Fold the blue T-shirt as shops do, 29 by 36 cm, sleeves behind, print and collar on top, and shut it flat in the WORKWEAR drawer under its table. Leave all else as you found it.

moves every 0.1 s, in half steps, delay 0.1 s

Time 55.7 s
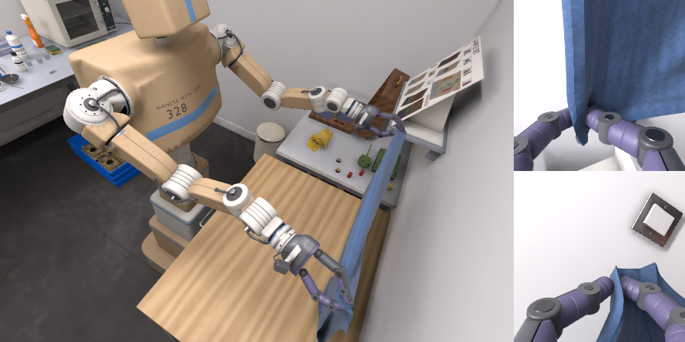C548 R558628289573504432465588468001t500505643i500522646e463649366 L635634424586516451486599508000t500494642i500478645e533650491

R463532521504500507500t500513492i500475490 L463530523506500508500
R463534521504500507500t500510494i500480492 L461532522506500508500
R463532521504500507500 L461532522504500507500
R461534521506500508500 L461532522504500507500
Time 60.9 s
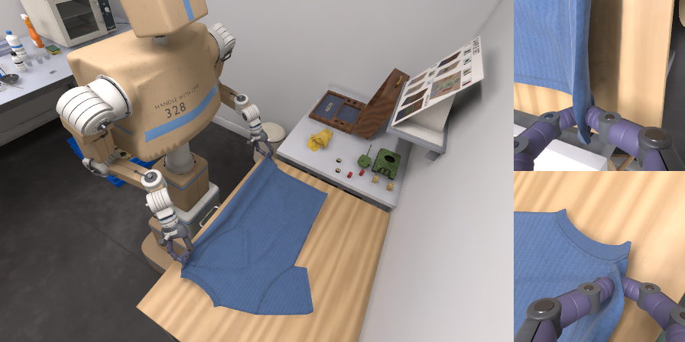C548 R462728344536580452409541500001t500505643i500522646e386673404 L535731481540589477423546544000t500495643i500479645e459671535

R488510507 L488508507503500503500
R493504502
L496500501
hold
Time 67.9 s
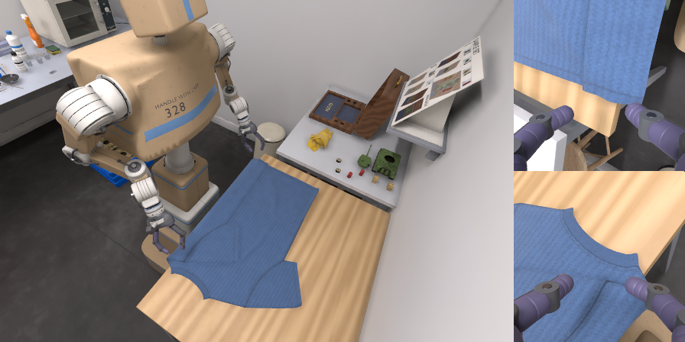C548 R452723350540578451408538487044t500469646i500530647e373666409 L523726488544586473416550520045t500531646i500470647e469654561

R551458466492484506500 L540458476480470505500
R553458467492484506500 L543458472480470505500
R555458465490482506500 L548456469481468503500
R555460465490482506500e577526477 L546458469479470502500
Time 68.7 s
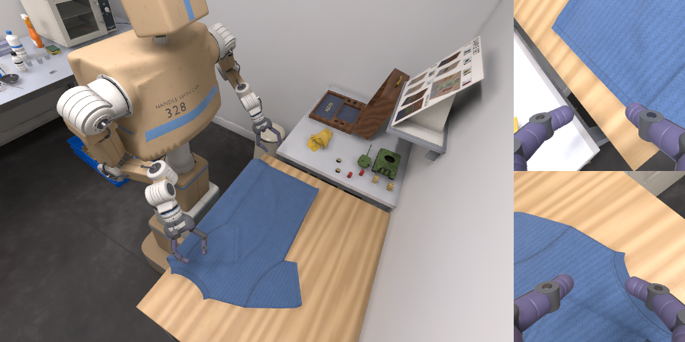C548 R474707338545575451412527460044t500469646i500530647e399677401 L542710477553580470416544468045t500531646i500470647e481660555

R537476471492484506500 L535472449479470502500e522538444
R539476469492484506500 L535472441481470503500e558528441
R539478469490484506500 L532472434481472503500e619500443
R537480471490484506500 L530476436482472504500e659474442
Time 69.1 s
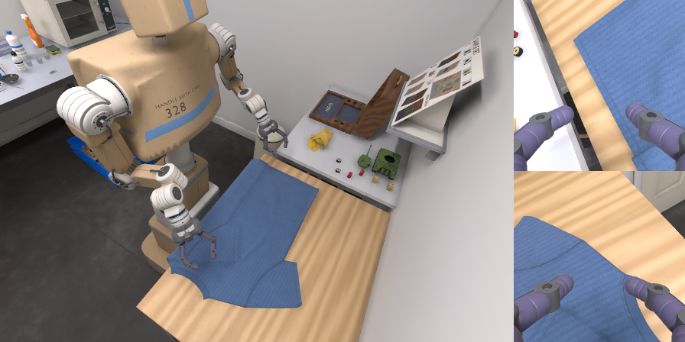C548 R482702332548574452417521448044t500469646i500530647e410678395 L549704467557577471425534444045t500531646i500470647e488667545

R537480471493486504500 L531480440483474502500e645462432
R538478467493486504500 L533476432483472502500e610472416
R538478467493484504500 L531474424482472504500e568488409
R540478467493484504500 L531472417482472504500
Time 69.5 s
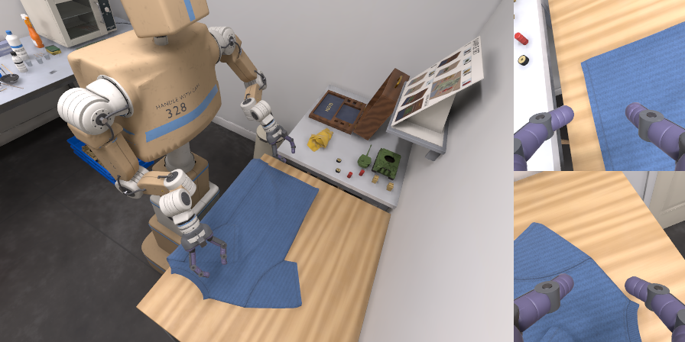C548 R491698326550573453422514439044t500469646i500530647e417678387 L558700454561574473437525426045t500531646i500470647e517661532

R539478469493486504500 L530474419482474504500
R539478469491486504500 L531474417482476504500
R542478468491486504500 L531474417482476504500
R539480469493486504500 L532476420483476502500
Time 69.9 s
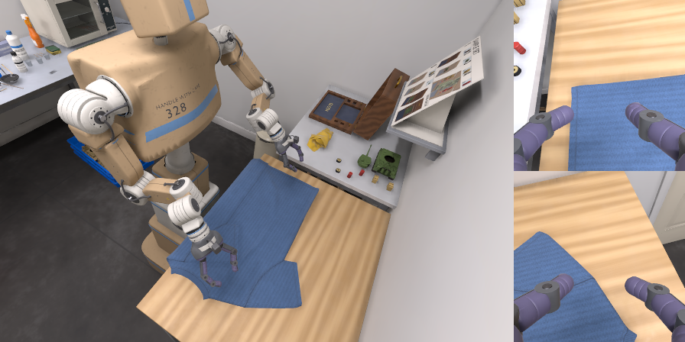C548 R500695319552572454429507430044t500469646i500530647e424677381 L566696437565572476453514413045t500531646i500470647e523662512

R537482471493486504500 L531478424485478502500
R529486477495490503500 L525482438487482501500
R523486484496492501500 L517486455489486501500
R515488490 L510490470494492500500
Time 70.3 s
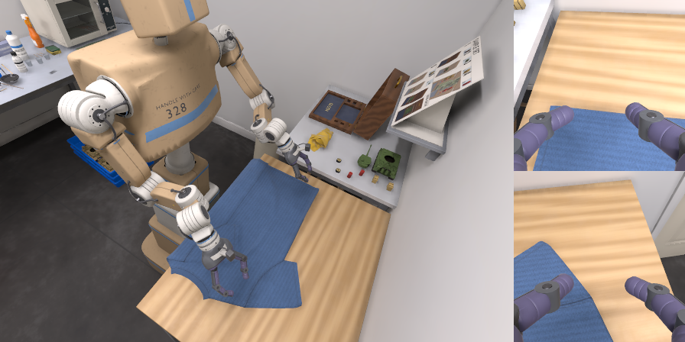C548 R509692313554571456435502424044t500469646i500530647e432674379 L573692421567571479467503406045t500531646i500470647e522662494

R507492496498498499500 L505492483496496499500
L502494494498498499500
R499496502
hold
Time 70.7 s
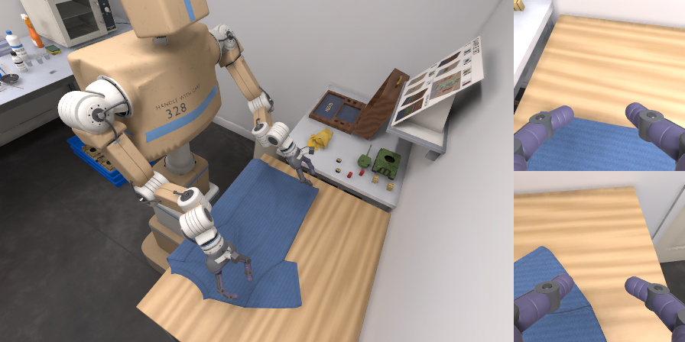C548 R511691311555571456437501422044t500469646i500530647e435673379 L575691416568571480471500404045t500531646i500470647e521661488

hold
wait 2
R497496503 L496496505
hold
R497496503
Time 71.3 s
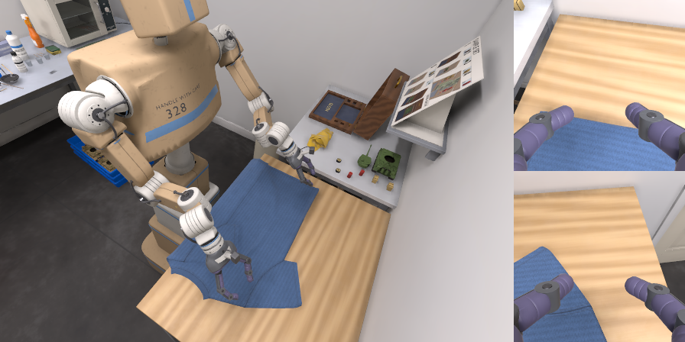C548 R511691311555571456437501422044t500469646i500530647e435673379 L575691417568571480471500404045t500531646i500470647e521661489

hold
hold
hold
R499504502e502506499 L498504501e494510492
R499516502e502520499 L498516501e489526487
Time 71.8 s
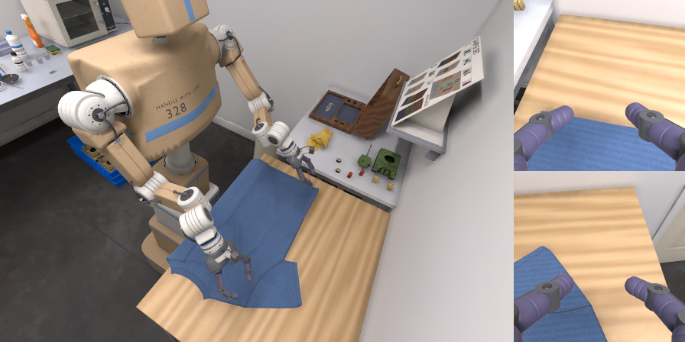C548 R511691311555571456437501422044t500469646i500530647e434674378 L575691417568571480471500404045t500531646i500470647e521661489

R498532501e502534499 L498532501e486542484
R498546501e505542505 L498546501e480552482
R498552501e505544512 L498552501e474558482
R499550502e506542510 L497550503e476556483
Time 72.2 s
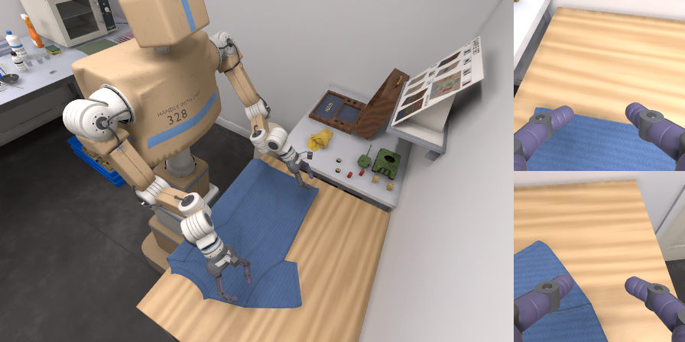C548 R511699311555571456437501422044t500469646i500530647e434680379 L575699417567571480471500404045t500531646i500470647e519669486

R498542501e504542501 L498542501e483550485
R498536501e503542497 L498534501e489544487
R498538501e503542497 L498538501e486546484
R499538502e503542497 L498540501e480548482
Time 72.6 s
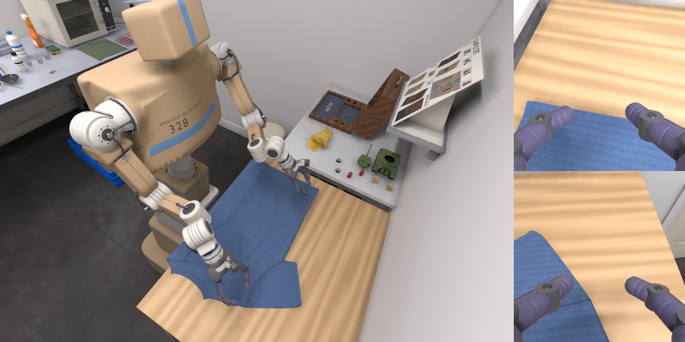C548 R511709311555571456437501422044t500469646i500530647e435689380 L575709417568571480471500404045t500531646i500470647e515679484

R499538502e502542499 L498540501e475550479
R499534502e504542495 L497534503e473548476
R498526501e502542484 L498524501e475544468
Re502526486 L498510501e472528467
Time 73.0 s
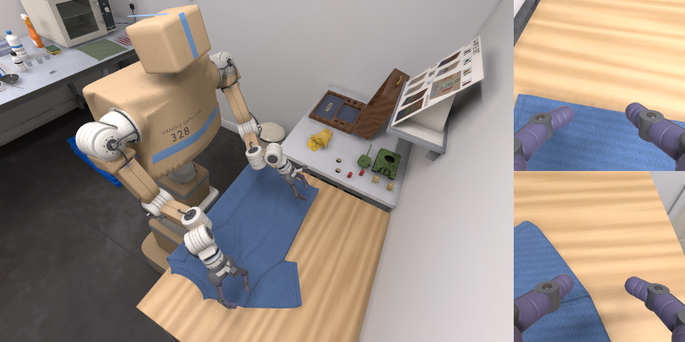C548 R511717312555571456437501422044t500469646i500530647e434698380 L575717417567571479471500404045t500531646i500470647e511689480

Le477510479
hold
L499498504
hold
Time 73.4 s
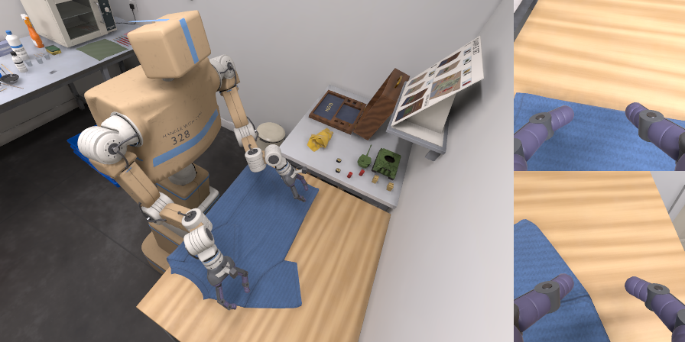C548 R511718311555571456437501422044t500469646i500530647e434701378 L575718417568571480471500404045t500531646i500470647e507693475

hold
R499498502 B501500509
B504500526
B506501544
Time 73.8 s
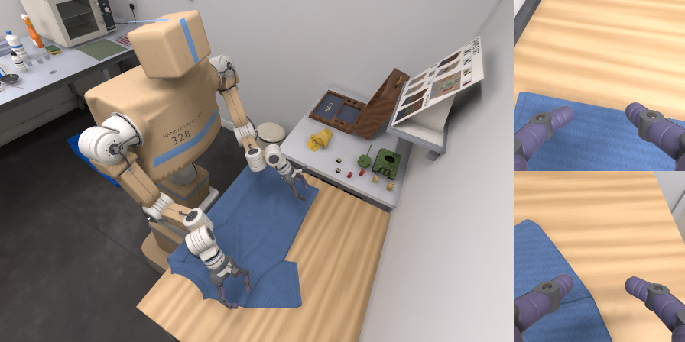C548 R513718312556571457439501421044t500469646i500530647e435701378 L576718419568571481473500404045t500531646i500470647e507693476

B508501555
B508501557
B507501548
B504501533
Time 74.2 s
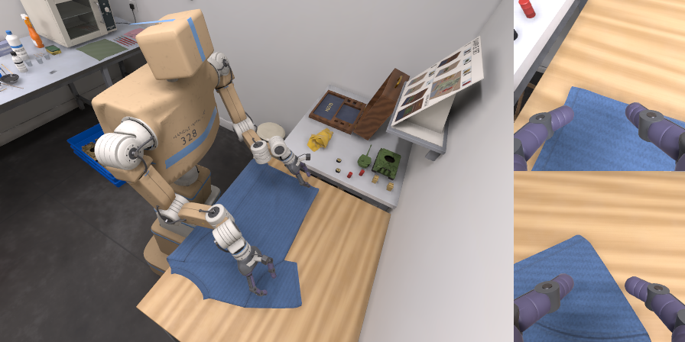C548 R537718325562571466451501413044t500469646i500530647e448701377 L582718439570571492488500401045t500531646i500470647e505693484

hold
hold
hold
hold
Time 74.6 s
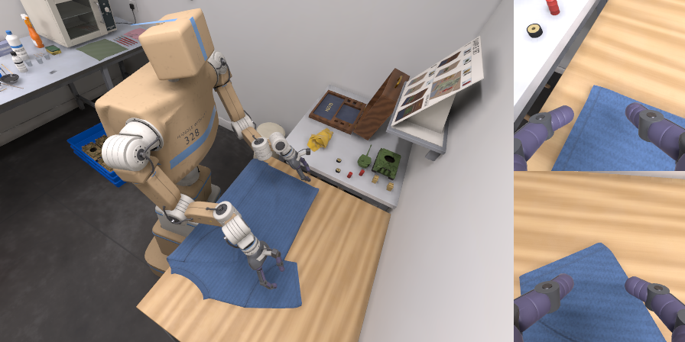C548 R541718328563571468455501411044t500469646i500530647e453701377 L582718445570571494492500400045t500531646i500470647e504693488

hold
hold
hold
R504502499500502500500i500499500 L501502502500498500500t500499500i500501500
R511510497500504500500t500509498i500486497 L506510502500496500500t500490498i500513497
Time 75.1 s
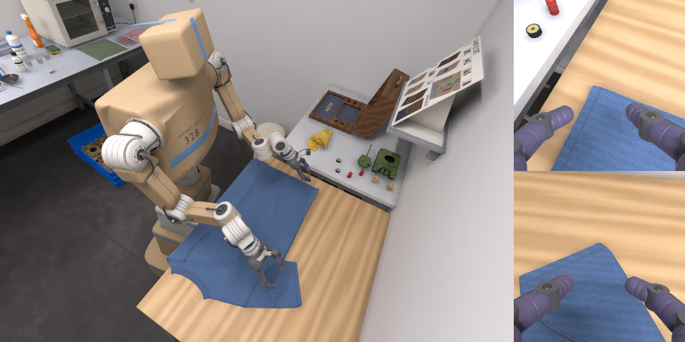C548 R542718328563571468455501411044t500469646i500530647e453701378 L582718445570571494492500400045t500531646i500470647e504693488

R522518496500506500500t500504500i500496500 L513520499499494502500t500496500i500504500
R529524493498508499500t500511498i500484496 L517524498499492502500t500488497i500516496
R531528492498510499500t500499501i500503501 L517528498499492502500t500502500i500497501e498498491
R531528492500510500500e522488494 L517528498500492500500e505496497
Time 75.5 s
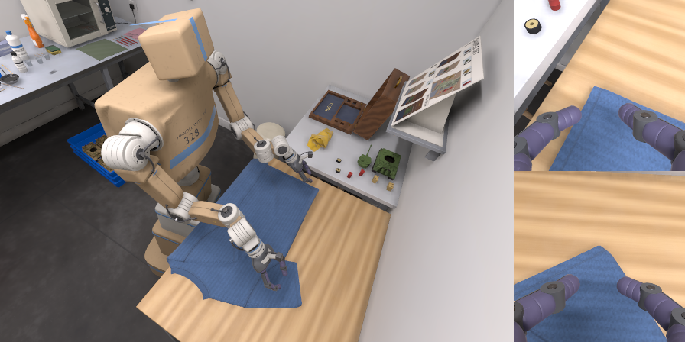C548 R546722327562571466451500413030t500476645i500522645e456700379 L585722444570572497496500400029t500524645i500478645e502693486

R533528492500510500500e521488485 L518530501500492500500e505494495
R532528490498510499500e525486486 L519528499499492502500t500502501e506492491
R532528490498510499500e529484493 L519528499498492501500e509490490
R531526492501510498500 L519528499499492502500e510488486
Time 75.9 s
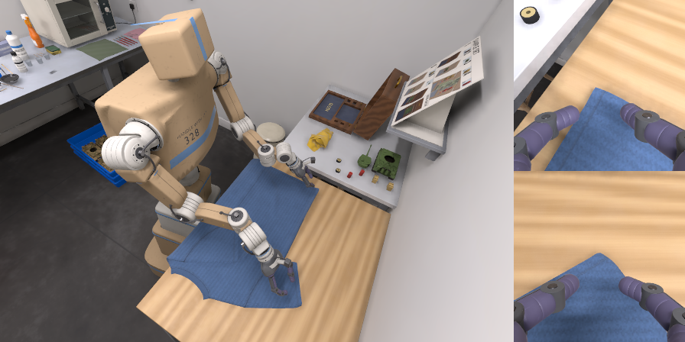C548 R553729325559571461445500417034t500474646i500525646e461697378 L590729444569572502502500400035t500527646i500474646e503692485

R527522493501508498500 L515524500499492502500e508486486
R518518495500506500500 L511516499e509488490
R513512497500504500500 L508510500498496499500e507490496
R507506498 L503506503e507494498
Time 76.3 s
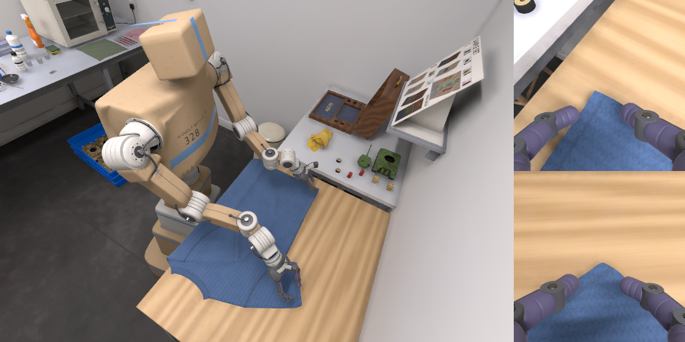C548 R559735323556571457440500420035t500474646i500525646e466694377 L593735443568573505507500400036t500527646i500474646e505689482

R502500501498502499500 Le506496500
hold
R499496502500500500500 L498498501500500500500
L498498501
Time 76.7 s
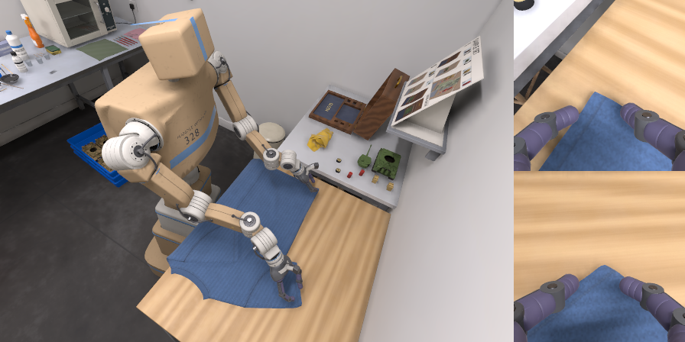C548 R560736322556570456438500421035t500474646i500525646e468693377 L594736444568573506509500400036t500527646i500474646e506689483

hold
hold
R498500501 L498500501
R498506501 L498504501
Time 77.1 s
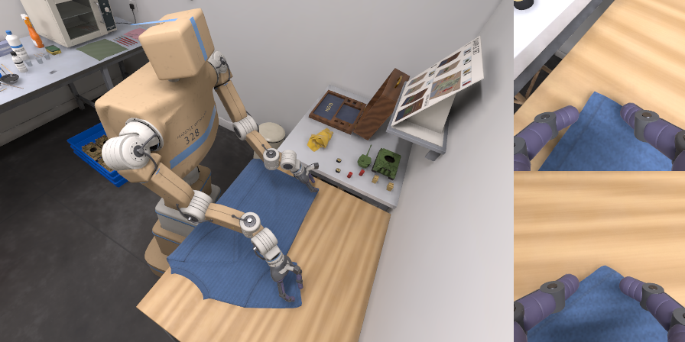C548 R561736322556571456439500421035t500474646i500525646e468693376 L594736444568573506509500400036t500527646i500474646e506689482

R498512499 L498510499
R498514499 L498516499e502498499
R498516499 L496518499e504500501
R498518499 L496518501e504498501
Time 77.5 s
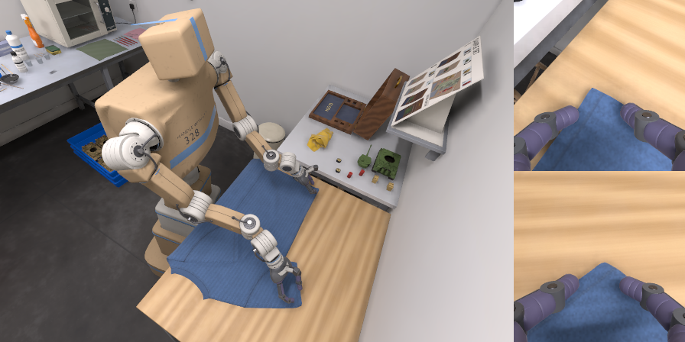C548 R561739322556571457439500421035t500474646i500525646e468693376 L594739443568573506509500400036t500527646i500474646e506689482

R501518498 L496516501e503496497
R500518500 L498516499
R498514499 L496514499
R498510499 L498510499
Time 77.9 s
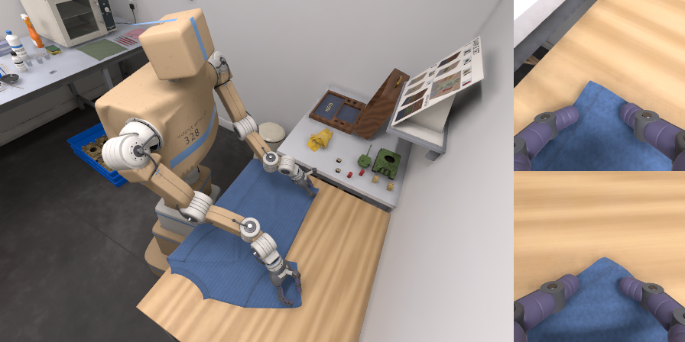C548 R561744321556571456439500421035t500474646i500525646e468692375 L594744443568573506509500400036t500527646i500474646e506689482

R498506501 L498508501e508496502
R498504501 L498504501e509498505
Le505498504
Li500500501
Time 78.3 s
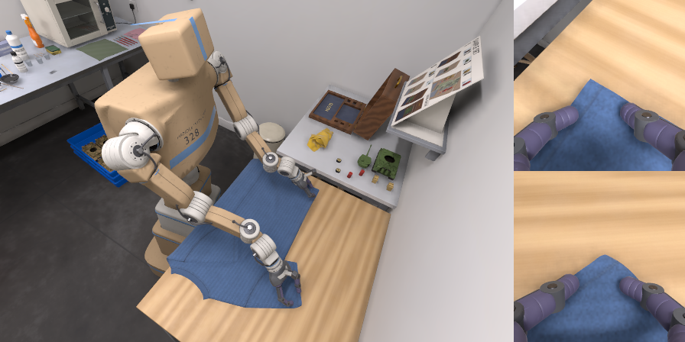C548 R561745321556570456439500421035t500474646i500525646e468692375 L594745442568573506509500400036t500527646i500474646e507688482

Rt500499500
hold
Rt500504500i500496500 Lt500495500i500505500
hold
Lt500495500
Rt500504500i500496500 Lt500495500i500505500
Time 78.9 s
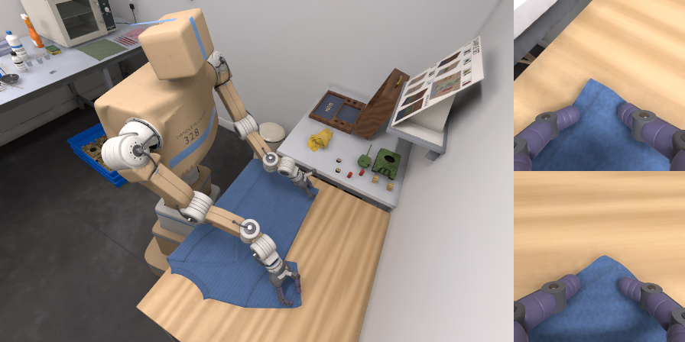C548 R561745321556570456439500421031t500476646i500523646e469692375 L594745442568573506509500400031t500524646i500476646e507688482

Rt500504500i500496500 Lt500495500
Rt500504500i500496500 Lt500495500i500504500
Rt500504500i500496500 Lt500495500i500504500
Rt500504500i500496500 Lt500494500i500504501
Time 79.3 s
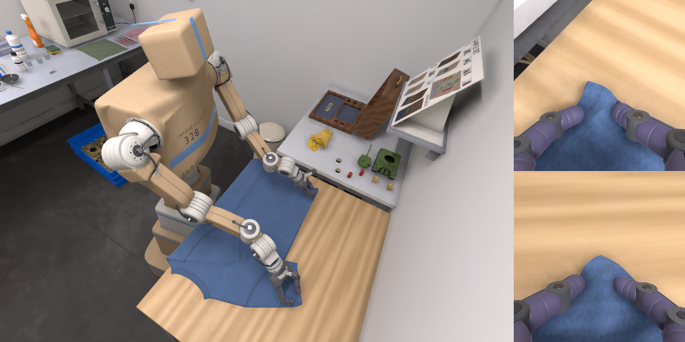C548 R561745321556570457439500421024t500479646i500520646e469692375 L594745442568573506509500400023t500519646i500479646e507688482

Rt500505500i500496500 Lt500494499i500504500
Rt500505500i500496500 Lt500494499i500505500
Rt500505500i500496500 Lt500494500i500505500
Rt500505500i500496500 Li500505500
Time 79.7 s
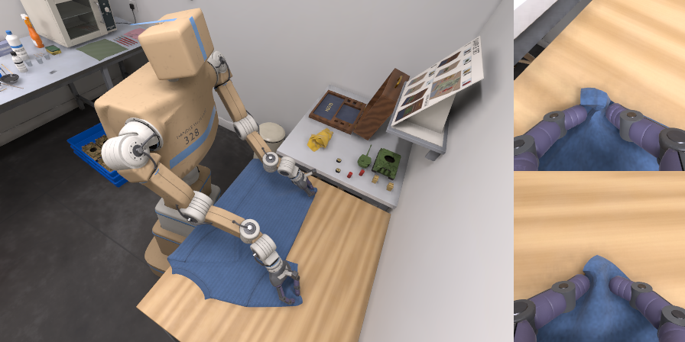C548 R561745321556570457439500421015t500484646i500516646e469692375 L594745442568573506509500400015t500513646i500482647e507688482

Rt500505500i500501500 Lt500495500i500505500
Rt500505500 Lt500494500i500505500
Rt500505500i500502500 Lt500494500i500505500
Rt500505500 Lt500493499i500506500
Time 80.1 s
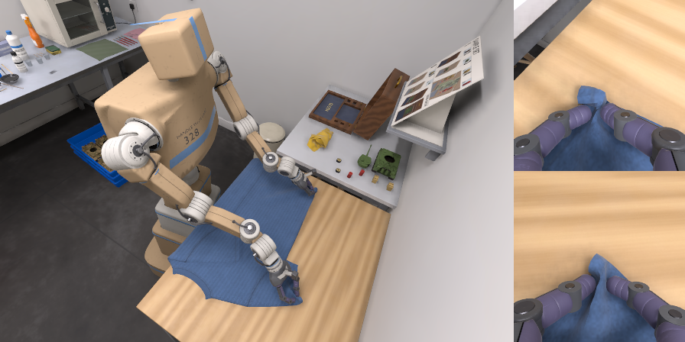C548 R561745321556570457439500421008t500489646i500514646e469692375 L594745442568573506509500400006t500508647i500486647e507688482

Rt500505500 Lt500494499i500506500
Rt500505500 Lt500497499i500506500
Rt500506499 Lt500490495i500512495
Rt500502499i500499500 Lt500477487i500530483
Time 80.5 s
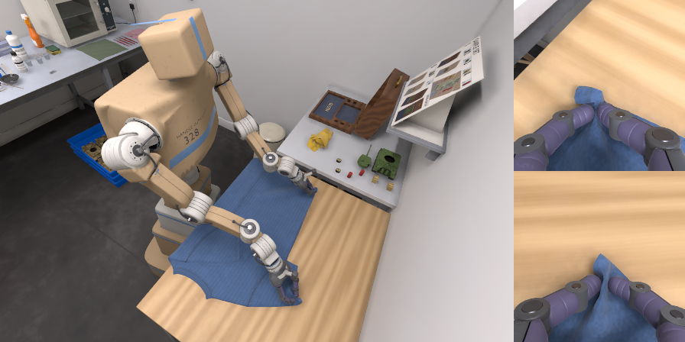C548 R561745321556570457439500421004t500494646i500515646e469692375 L594744442568573505509499400001t500506648i500488648e507688482

Rt500512493i500481492 Lt500467478i500543469
Rt500523485i500465480 Lt500465475i500546465
Rt500530478i500456469
Ri500457469
Rt500529479
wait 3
R496496501 L496500505
R495490503500500500500 L494496507500502500500
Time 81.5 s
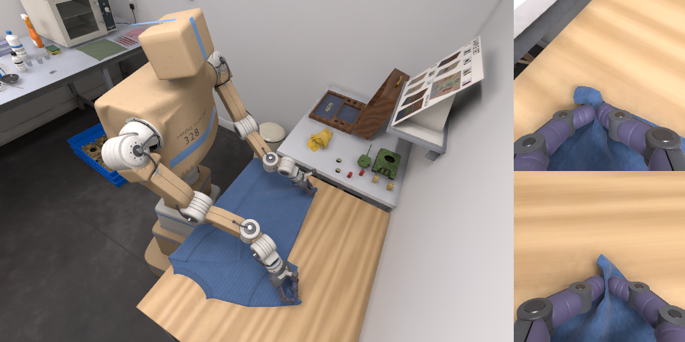C548 R561745321556570457439500421000t500497645i500513646e469692375 L594745442568573505509499400000t500505647i500489647e507688482

R493482504499500498500 L494488507501506498500
R493474504 L494482507501508496500
R493470504497498497500 L494478507502506494500
R493470504 L494476507500506494500
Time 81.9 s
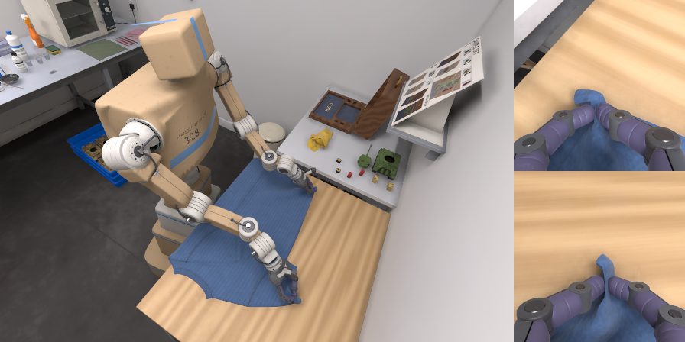C548 R560742322557570456439500421000t500497645i500513646e467693376 L593743443570572503504500400000t500505647i500489647e506690485

R493476504 L495478505499506496500
R495478503 L495484503501506498500
R496486501498498499500 L497488503501504498500
R498490501 L497490503
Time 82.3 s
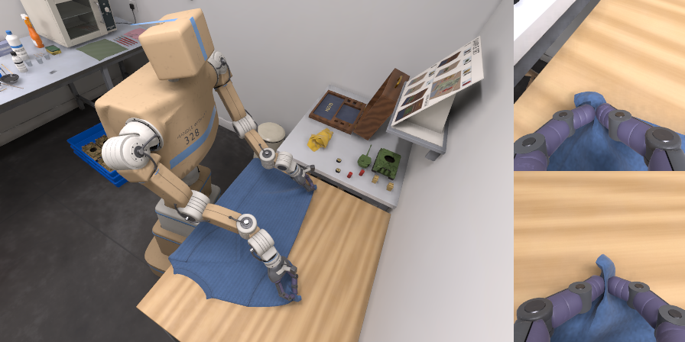C548 R559738322558569456440500420000t500497645i500513646e466694377 L593739443571570500500500400000t500505647i500489647e505692489

R498494501
hold
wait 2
R493490504499500498500 L498496501501502498500
R488484507499496498500 L495494503499504498500
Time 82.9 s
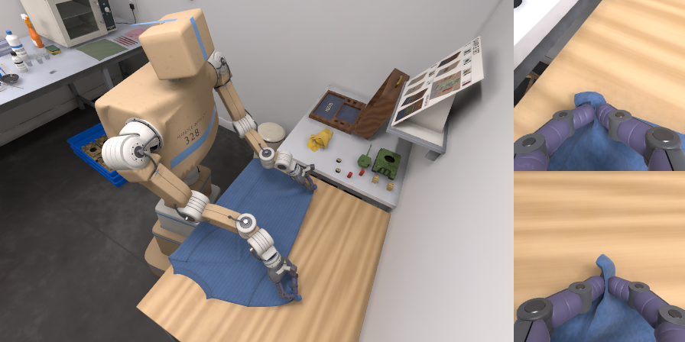C548 R559737322558568456440499420000t500497645i500513646e465695377 L592738443572570500500500400000t500505647i500489647e505693490

R480476513497494495500 L495494505499508496500
R475468516497492495500 L495494505499510496500
R472466517495490495500 L493492504500510494500
R472466517495490495500 L493492504500510494500
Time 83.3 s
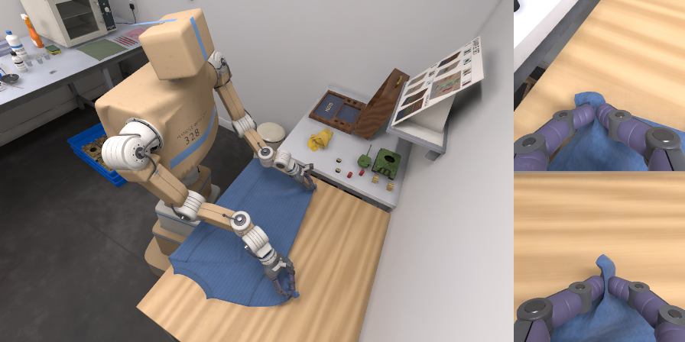C548 R556733324562566457443500418000t500497645i500513646e460697380 L592738443573568496495500400000t500505647i500489647e504694493

R472468517495490495500 L493494504500512494500
R472468517498490493500e465516507 L495492505500512494500
R471468517496490493500 L493494504499512496500
R469470516496488493500 L495494505497512495500
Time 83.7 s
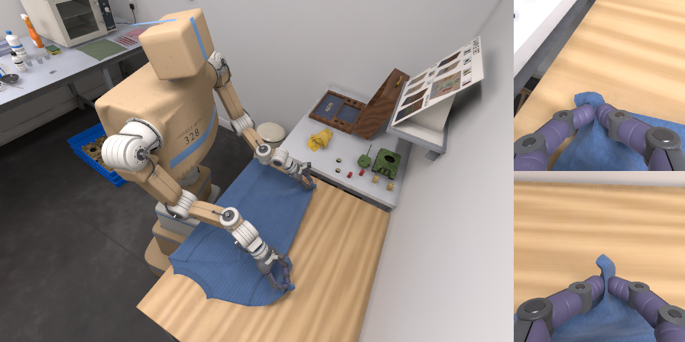C548 R551726328568562460449500414000t500497645i500513646e453701382 L591737444576565490487500401000t500505647i500489647e502697498

R469468516496488493500 L495494505498512493500
R471468517498488493500e464510505 L494494507498514493500
R472470517498486493500e462510494 L495494505498514493500
R471472515498486493500e463510498 L495494505500512494500
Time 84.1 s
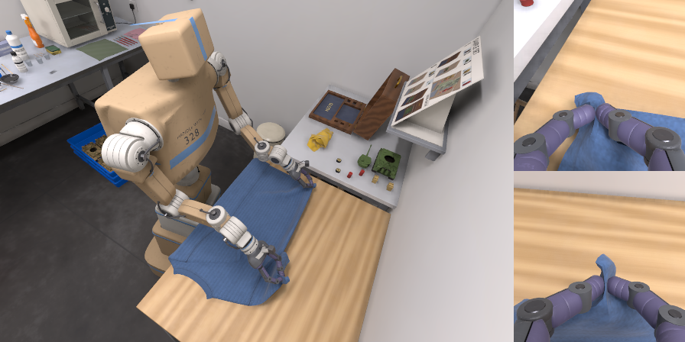C548 R545720331574558465457500410000t500497645i500513646e445704384 L590736444577561483479500402000t500505647i500489647e500699503

R472476513498488493500 L495494503500510494500
R478480511497492495500 L495496503499510496500
R485484508497494497500 L497496503
R490488506499496498500 L497496503499504498500
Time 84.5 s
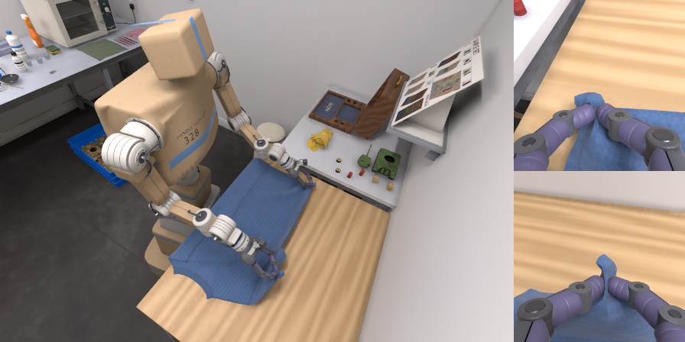C548 R539715334579554470464500407000t500497645i500513646e438705385 L589735445578558477471500404000t500505647i500489647e498700508

hold
hold
R498498501
hold
hold
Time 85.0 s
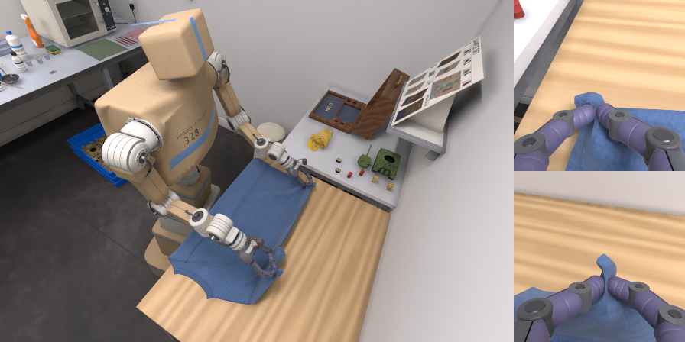C548 R538714334580553471466500406000t500497645i500513646e437705386 L589735445578557475469500405000t500505647i500489647e497701509

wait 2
B498503497
B492512489
B484523477
B476533467
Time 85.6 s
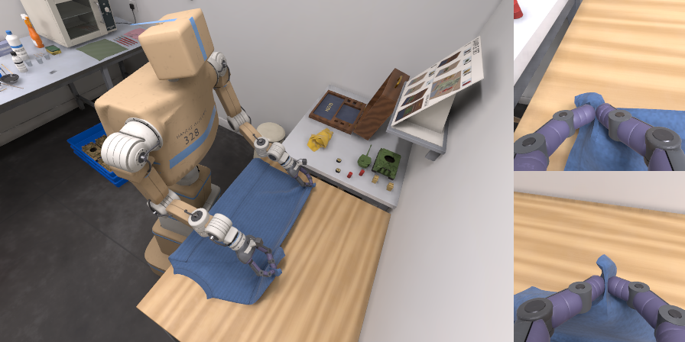C548 R536715335579553470464500407000t500497645i500513646e436705388 L589735444578557474468500405000t500505647i500489647e498701510

B472539461
B470543458
B471542459
B474538463
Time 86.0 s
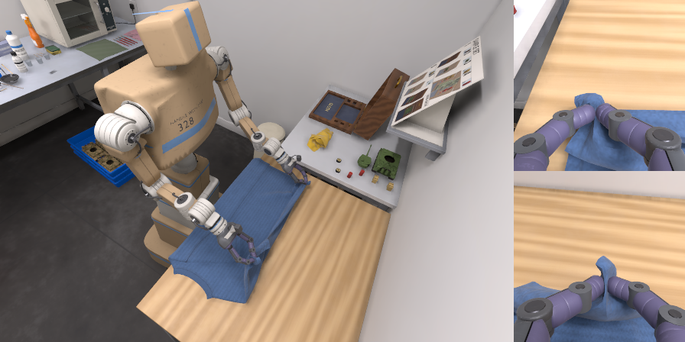C548 R518714345576553461455500411000t500497645i500513646e424705408 L582735448575557466458500409000t500505647i500489647e499701522

B479530471
B486519481
L499498498
hold
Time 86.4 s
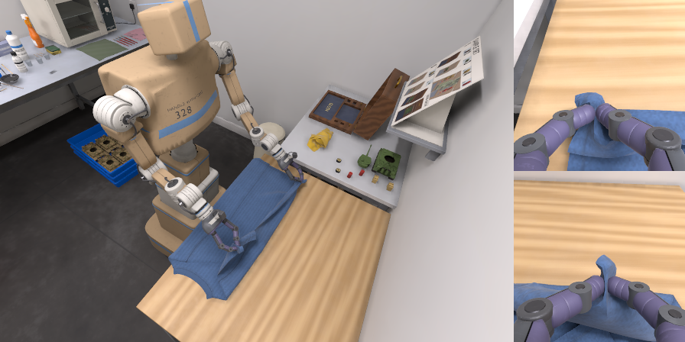C548 R505714354572553455447499415000t500497645i500513646e417705424 L578735451571557459450500413000t500505647i500489647e501700531

hold
hold
hold
hold
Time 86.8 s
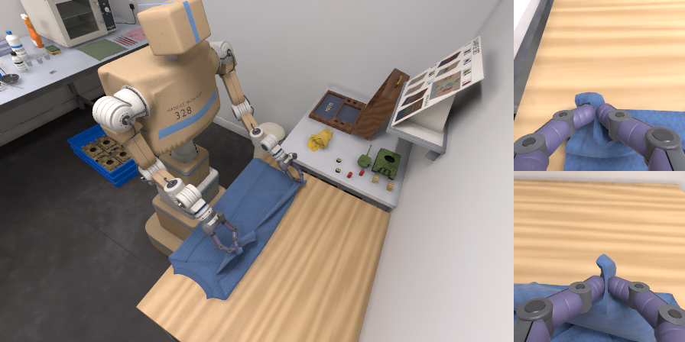C548 R505714352572553455447500415000t500497645i500513646e416705424 L578735450571557459450500413000t500505647i500489647e501700532

hold
hold
hold
hold
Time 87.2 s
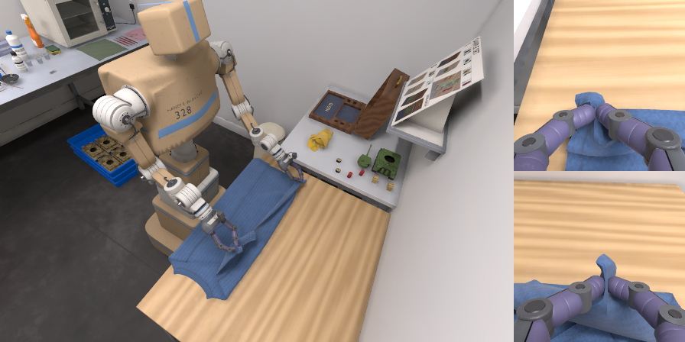C548 R505714353572553455447500415000t500497645i500513646e416705424 L577735450571557459450500413000t500505647i500489647e501700532

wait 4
R495502503499500498500 L497498503499502498500
R490508506497498495500e476504498 L495498505497506495500
R483514510494496492500e455506496 L494498507495510495500
R478518513493496488500e448506502 L492498508494514492500
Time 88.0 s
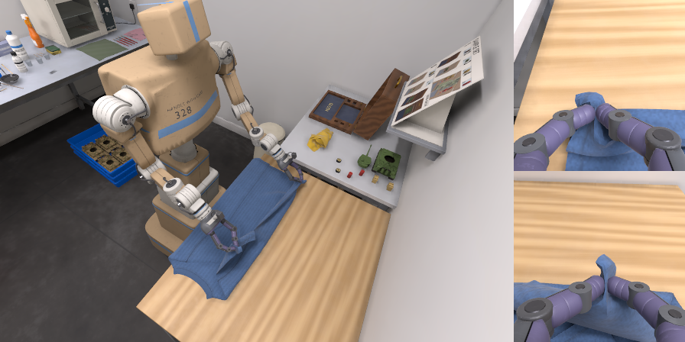C548 R504715353573552455447500415000t500497645i500513646e414706424 L577735451571556458449500414000t500505647i500489647e500701533

R477522516494494486500 L492500508492514490500
R479524517493494488500 L492500508492514490500
R479522515493494488500 L492500508492514490500
R477522515493494488500 L492498508492516492500
